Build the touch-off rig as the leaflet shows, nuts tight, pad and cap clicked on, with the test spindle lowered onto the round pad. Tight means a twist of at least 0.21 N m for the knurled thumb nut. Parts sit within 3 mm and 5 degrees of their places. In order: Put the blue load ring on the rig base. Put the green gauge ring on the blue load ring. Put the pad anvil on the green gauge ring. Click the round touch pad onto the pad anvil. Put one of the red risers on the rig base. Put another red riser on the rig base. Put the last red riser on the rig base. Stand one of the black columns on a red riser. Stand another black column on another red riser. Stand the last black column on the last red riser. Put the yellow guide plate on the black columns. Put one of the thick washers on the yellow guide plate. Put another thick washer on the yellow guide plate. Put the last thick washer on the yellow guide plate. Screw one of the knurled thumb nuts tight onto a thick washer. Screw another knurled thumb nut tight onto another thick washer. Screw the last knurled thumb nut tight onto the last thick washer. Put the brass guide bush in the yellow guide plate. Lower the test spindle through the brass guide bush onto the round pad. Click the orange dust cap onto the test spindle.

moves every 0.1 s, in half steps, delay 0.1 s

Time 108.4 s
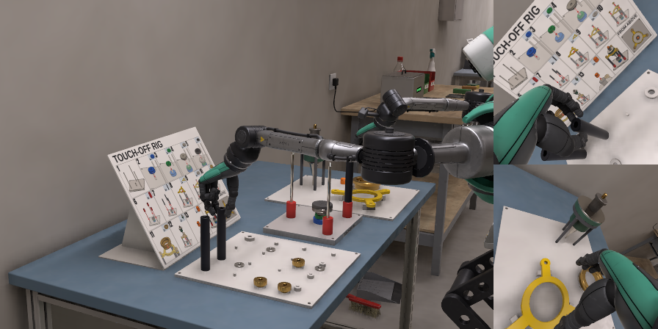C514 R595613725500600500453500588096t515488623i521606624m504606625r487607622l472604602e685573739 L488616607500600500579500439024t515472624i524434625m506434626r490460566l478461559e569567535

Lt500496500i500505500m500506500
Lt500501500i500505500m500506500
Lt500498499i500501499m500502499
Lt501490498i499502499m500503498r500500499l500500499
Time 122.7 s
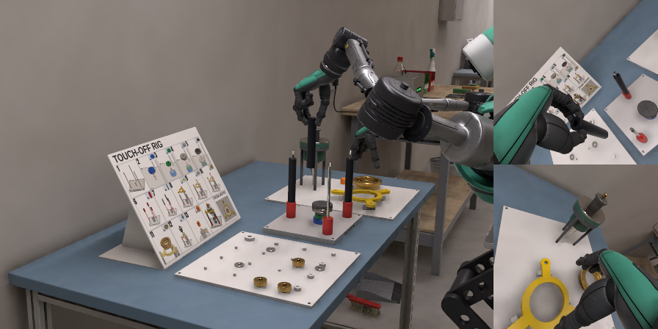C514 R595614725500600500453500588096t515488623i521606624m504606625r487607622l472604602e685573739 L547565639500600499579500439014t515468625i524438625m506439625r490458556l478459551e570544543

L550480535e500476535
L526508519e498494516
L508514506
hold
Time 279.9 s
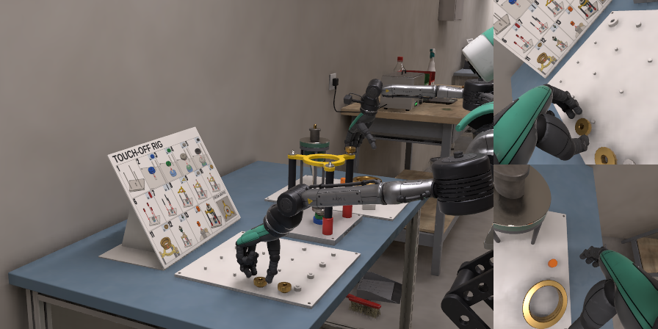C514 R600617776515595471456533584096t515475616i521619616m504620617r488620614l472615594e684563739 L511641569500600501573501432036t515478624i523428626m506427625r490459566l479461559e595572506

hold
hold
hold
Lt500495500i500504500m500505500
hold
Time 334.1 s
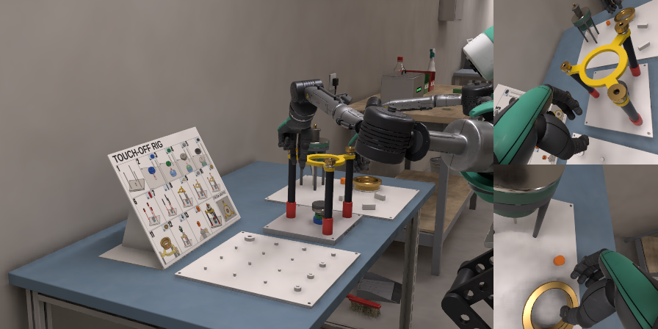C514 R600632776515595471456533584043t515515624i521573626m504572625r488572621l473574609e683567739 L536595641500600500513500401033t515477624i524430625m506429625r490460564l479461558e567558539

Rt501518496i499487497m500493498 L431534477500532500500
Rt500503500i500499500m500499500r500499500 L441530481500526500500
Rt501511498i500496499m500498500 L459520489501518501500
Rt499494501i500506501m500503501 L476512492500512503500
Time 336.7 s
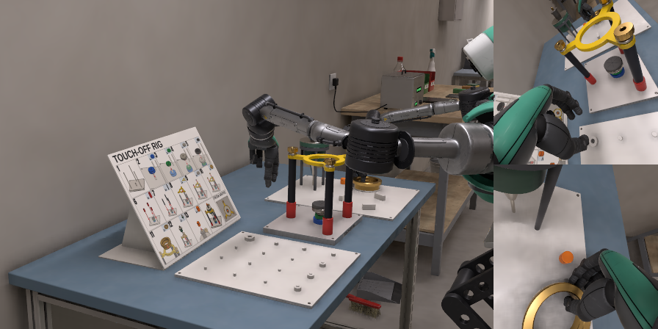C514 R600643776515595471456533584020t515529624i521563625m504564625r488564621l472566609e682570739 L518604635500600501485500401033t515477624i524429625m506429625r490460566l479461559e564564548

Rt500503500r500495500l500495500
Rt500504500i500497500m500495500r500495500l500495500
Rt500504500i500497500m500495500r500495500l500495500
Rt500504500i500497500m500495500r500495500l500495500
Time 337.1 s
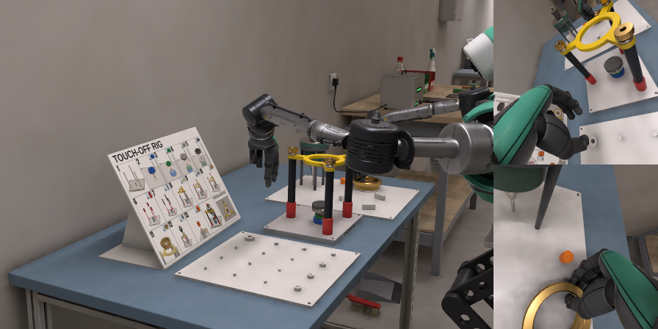C514 R600643776515594471456533584013t515532624i521560625m504559625r488559622l472560609e682570739 L518604635500600501485500401033t515477624i524429625m506429625r490460566l479461559e564564548

Rt500499500i500497500m500495500r500495500l500495500
Ri500497501m500499500
Ri500497501m500500499
Ri500495500r500499500
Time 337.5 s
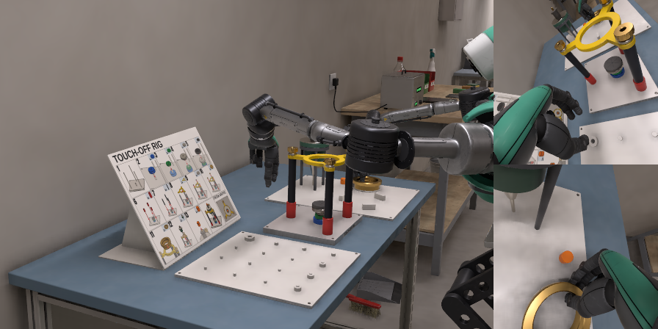C514 R600643776515595471456533584008t515533624i521556625m504555626r488552622l472554609e682570739 L518604635500600501485500401033t515477624i524429625m506429625r490460566l479461559e564564548

Rt500506499i500497499m500497499
Rt501519494i499492496m501494498
Rt503532486i499485492m501490496r500497500l500497500
Rt505538480i498479489m501488494
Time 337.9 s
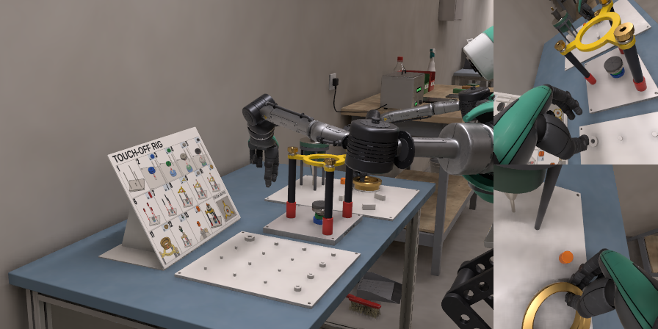C514 R600643776515595471456533584003t515535624i521553625m504554625r488551622l472553609e682570739 L518604635500600501485500401033t515477624i524429625m506429625r490460566l479461559e564564548

Rr500498500
Ri495478489m500489495r500499500l501498500
Ri496478488r500498500
Rr501494497
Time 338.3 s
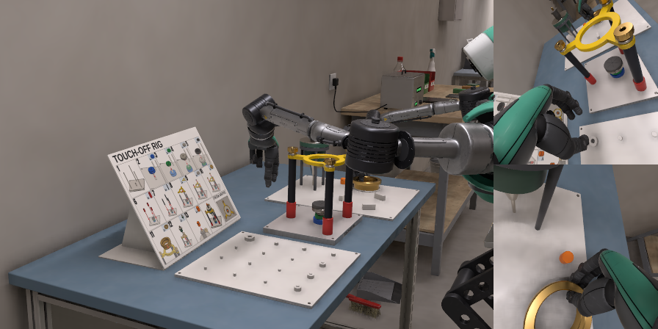C514 R600643776515595471456532584000t515538623i522553625m504552624r488549622l472550609e682570739 L518604635500600501485501401033t515477624i524429625m506429625r490460566l479461559e564564548

R501496501
R497472494
R493446484
R481428463501504501500t506537480
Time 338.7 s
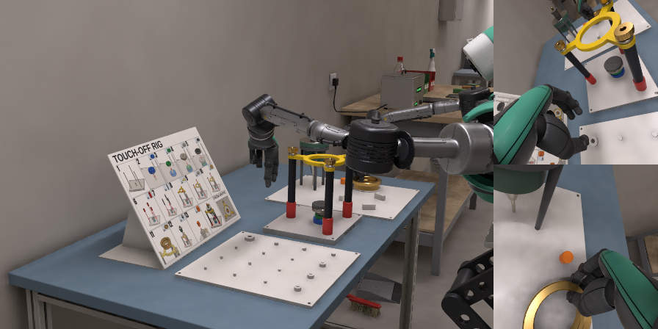C514 R600642776515595471456532584000t515537624i522552625m502550624r488547621l473549609e682570739 L518604635500600500485500401033t515477624i524429625m506429625r490460566l479461559e564565548

R475426441503508500500
R468430428503510500500e490472498
R465434428500510500500
R467438430500510500500
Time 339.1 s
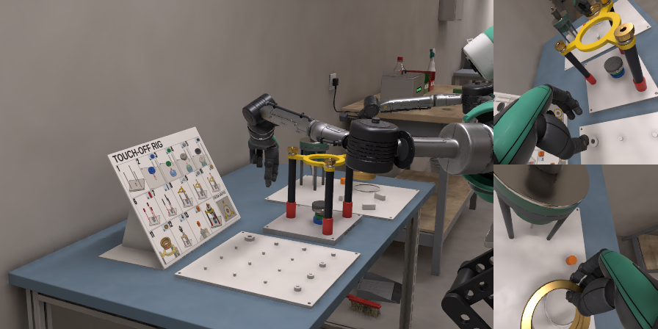C514 R596630767513595473459530586000t516538624i522553625m502550624r488546621l473549609e683565739 L518604635500600500485500401033t515477624i524429625m506429625r490460566l479461559e564564548

R468438431500508500500t504536480i497477488m503490494r500498499
R470438430501508499500
R468436428501508499500
R468438428503510500500
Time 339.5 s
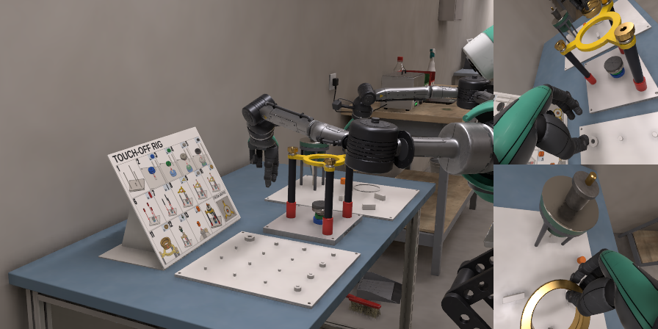C514 R589616751511596474466528590000t516538624i522553625m502550624r488546621l473549609e678561738 L518604636500600500485500401033t515477624i524429625m506429625r490460566l479461559e564564548

R467438430501510501500
R468438428501508501500m503489494r501499500e458466487
R470438430500508500500 Le500494500
R470438430500510500500
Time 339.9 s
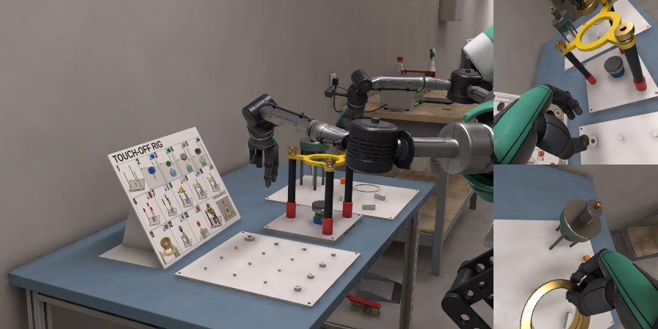C514 R583606739509597476471525592000t516538624i521553625m502550624r487546621l473549609e670556736 L518604635500600500485500401033t515477624i524429625m506429625r490460566l479461559e564564548

R468438431500510500500
R470438430503508500500
R468438428503508500500
R468440428501510501500
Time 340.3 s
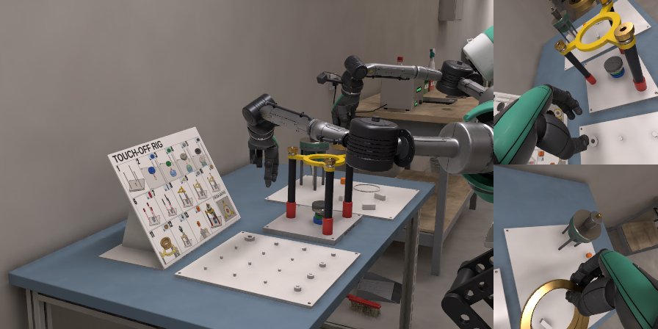C514 R575592722507597478478523595000t516538624i521553625m504551625r488546621l473549609e660549731 L518604635500600500485500401033t515477624i524429625m506429625r490460566l479461559e564564548

R468442428501510501500
R467452424501510501500e449462452
R464466418501510501500e451452442
R463486414503510500500e451456436
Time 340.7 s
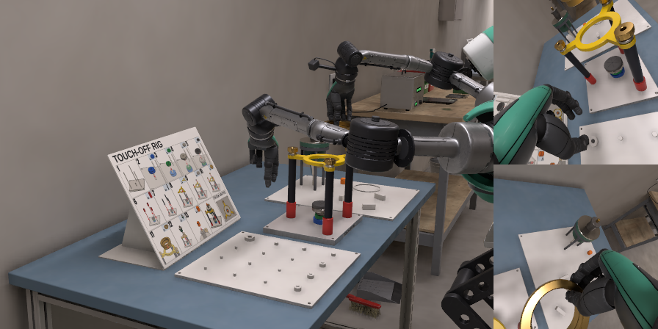C514 R568581708504598480485520597000t516538624i521553625m504551625r488546621l473549609e649542723 L518604635500600500485500401033t515477624i524429625m506429625r490460566l479461559e564564548

R462502415501508501500e450470438
R463516417501508501500e448490442
R467524424501508501500e449504446
R476528446500508500500e464510462
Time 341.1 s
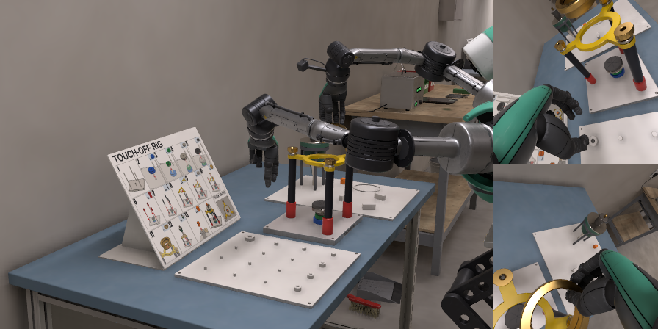C514 R560582690503598483491518598000t516538624i521553625m504551625r488546621l473549609e638536710 L518604635500600500485500401033t515477624i524429625m506429625r490460566l479461559e564564548

R488528470499506501500
R498516489t502536480m501488493
hold
hold
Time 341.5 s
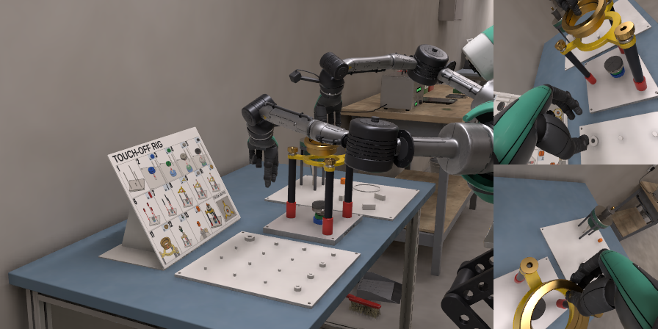C514 R556588682502599483495517598000t516537624i521553625m505551625r488546621l473549609e632538704 L517604635500600501485501401033t515477624i524429625m506429625r490460566l479461559e564564548

Ri498479489m499489494
hold
hold
hold
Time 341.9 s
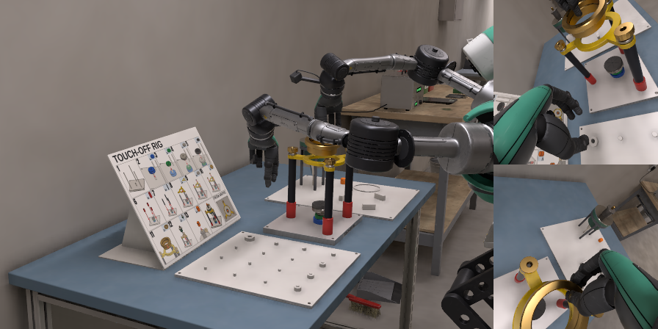C514 R556588682502599483495517598000t516537624i521552625m507552625r488547622l473549609e632538704 L518604635500600501485500401033t515477624i524429625m506429625r490460566l479461559e564564548

R503494500
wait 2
Rm498488493r500497498
hold
Ri499485493r500498499l499507500
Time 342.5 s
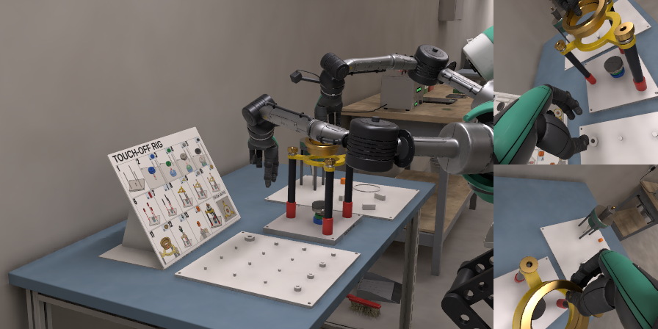C514 R556588682502599483495517598000t516537624i521552625m505551625r488546621l473549609e632538704 L518604635500600500485500401033t515477624i524429625m506429625r490460566l479461559e564564548

hold
Rl501505500
Rt502535481i500483492m503491494l502499498
Ri500482492
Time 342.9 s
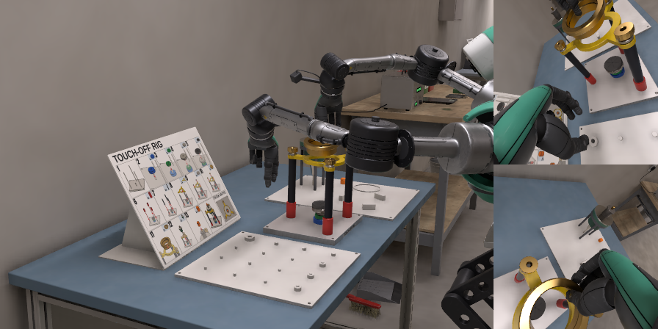C514 R556588682502599483495517598000t516538623i520554625m502550624r488546621l472555609e632538704 L518604635500600500485500401033t515477624i524429625m506429625r490460566l479461559e564564548

Ri499486494m503491495
hold
hold
hold
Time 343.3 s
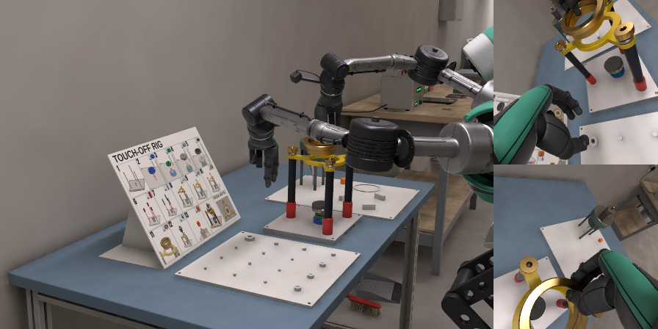C514 R556588682502599483495517598000t517539623i522555626m504552625r487546621l474553607e632538704 L518604635500600500485500401033t515477624i524429625m506429625r490460566l479461559e564564548

hold
R503496497
R506500497
R507502496
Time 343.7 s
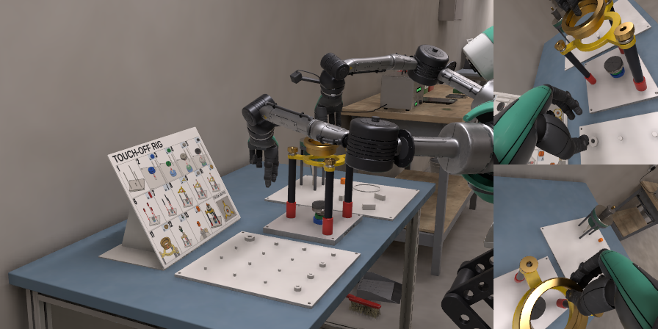C514 R556588682502599483495517598000t517539623i522555626m504552625r487546621l474553607e632538704 L518604635500600500485500401033t515477624i524429625m506429625r490460566l479461559e564564548

R510504496
R510502496
R509504497500500500500
R506504497
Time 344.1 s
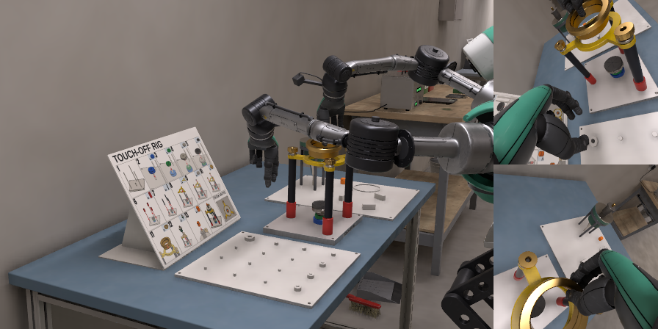C514 R558590681502599483495517598000t517539623i522555626m504552625r487546621l474553607e633538705 L518604635500600500485500401033t515477624i524429625m506429625r490460566l479461559e564564548

R501506499
R500504497
R500500492
R500498489497500500500
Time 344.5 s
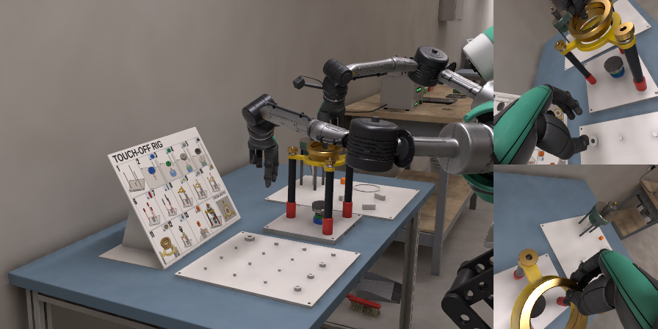C514 R558592681502599484495516599000t517539623i522555626m504552625r487546621l474553607e633539706 L518604635500600500485500401033t515477624i524429625m506429625r490460566l479461559e564564548

R500500494490500501500
R501506501486500502500
R503508503483500502500
R503508503481500504500
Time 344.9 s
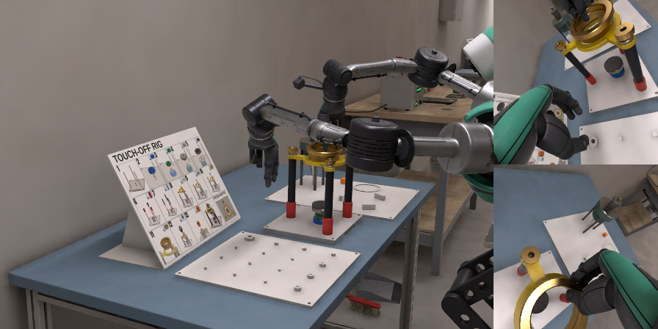C514 R558593680501598478495522597000t517539623i522555626m504552625r487547621l474553607e633540707 L518604635500600500485500401033t515477624i524429625m506429625r490460566l479461559e564564548

R503508503484500504500
R501508501489500502500i498487495
R501506501493500501500
hold
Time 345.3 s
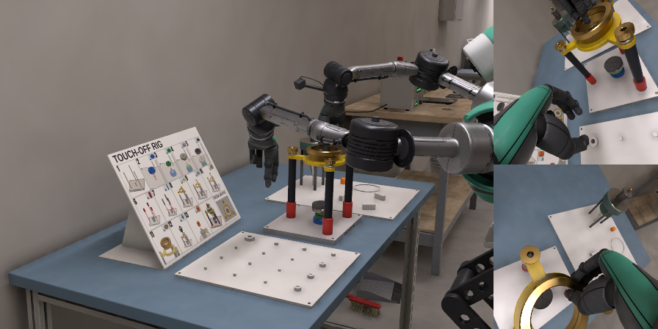C514 R558595681499595469495531595000t517539623i522556626m504552625r487547621l474553607e635542711 L518604635500600500485500401033t515477624i524429625m506429625r490460566l479461559e564564548

hold
hold
R501506504t500525488i499491497m501492496r500499499
R501506510t500508497i500497499m500498499r500499500
R501506516t500499500i500501500m500501500r500501500l500501500
